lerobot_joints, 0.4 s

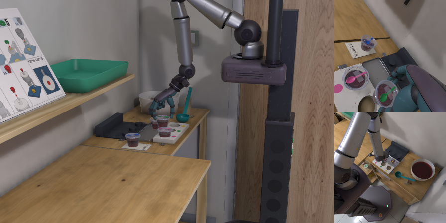R joints -5 60 -3 126 -25 -44 0, 421 71 84, 0 0 -100, 89 46 0, 60, tips 15 9 125, 24 84 126, 6 84 125, -10 41 58, -22 41 52. Torso joints 856. Base. Camera -175 1931 644, 29 -92 -26, -96 -30 0
{"j1.pos": -4.5, "j2.pos": 60.4, "j3.pos": -3.4, "j4.pos": 125.9, "j5.pos": -25.1, "j6.pos": -44.0, "j7.pos": 0.3, "grip.pos": 63, "thumb_x.pos": 14.9, "thumb_y.pos": 8.7, "thumb_z.pos": 124.5, "index_x.pos": 23.6, "index_y.pos": 84.2, "index_z.pos": 125.6, "middle_x.pos": 6.0, "middle_y.pos": 84.1, "middle_z.pos": 125.2, "ring_x.pos": -9.7, "ring_y.pos": 41.2, "ring_z.pos": 58.1, "little_x.pos": -21.7, "little_y.pos": 40.9, "little_z.pos": 52.5, "t1.pos": 856.4, "forward.pos": 0.0, "left.pos": 0.0, "turn_left.pos": 0.0}

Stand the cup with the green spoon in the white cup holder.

{"j1.pos": -4.8, "j2.pos": 62.9, "j3.pos": -4.0, "j4.pos": 129.6, "j5.pos": -23.2, "j6.pos": -49.8, "j7.pos": -2.3, "grip.pos": 47, "thumb_x.pos": 15.2, "thumb_y.pos": 16.5, "thumb_z.pos": 124.3, "index_x.pos": 23.4, "index_y.pos": 80.8, "index_z.pos": 125.5, "middle_x.pos": 6.0, "middle_y.pos": 81.1, "middle_z.pos": 125.2, "ring_x.pos": -10.7, "ring_y.pos": 42.2, "ring_z.pos": 57.2, "little_x.pos": -21.1, "little_y.pos": 40.2, "little_z.pos": 52.9, "t1.pos": 856.4, "forward.pos": -0.1, "left.pos": 0.1, "turn_left.pos": 0.0}
